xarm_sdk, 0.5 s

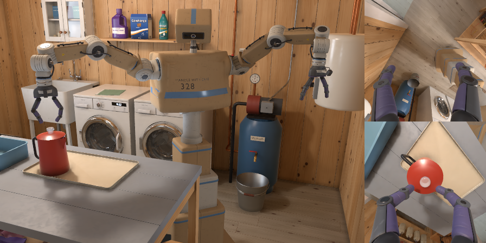R 236 -742 240, -1 1 -100, 0 100 1, 46, tips 0 -32 146, 0 31 147. L 448 451 296, 0 0 -100, 0 -100 0, 126, tips 0 75 146, 0 -74 147. Camera 1674 -678 649, -89 33 -30, 35 94 1
right.set_servo_cartesian([235.5, -741.7, 239.5, 179.6, -0.4, 180.0])
right.set_gripper_position(311)
right.move_thumb(0.0, -31.9, 146.3)
right.move_index(0.0, 30.8, 146.5)
left.set_servo_cartesian([447.9, 451.0, 295.7, -179.9, 0.0, 0.1])
left.set_gripper_position(850)
left.move_thumb(0.0, 74.5, 146.0)
left.move_index(0.0, -74.1, 146.5)

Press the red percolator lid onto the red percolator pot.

right.set_servo_cartesian([235.6, -741.6, 277.7, 179.5, -0.6, 180.0])
right.set_gripper_position(322)
right.move_thumb(0.0, -32.6, 146.4)
right.move_index(0.0, 31.9, 146.6)
left.set_servo_cartesian([447.8, 450.8, 295.7, -179.9, 0.0, 0.1])
